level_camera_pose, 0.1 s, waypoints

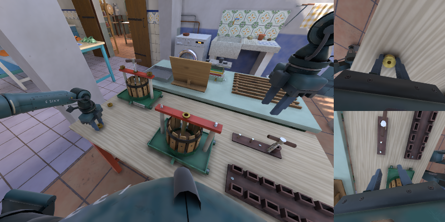R 344 238 281, 1 100 0, -12 0 -99, 44. L -388 496 407, -1 100 -2, 13 2 99, 32. Base. Head 7 43. Camera 508, 0 68 73, 100 0 0
R586560320501600500488500401044 L403624352499600498513502599032 B500500500 E500500

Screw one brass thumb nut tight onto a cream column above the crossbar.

R586559320501600500487500401044 L405604351499600498494502600000 E502500
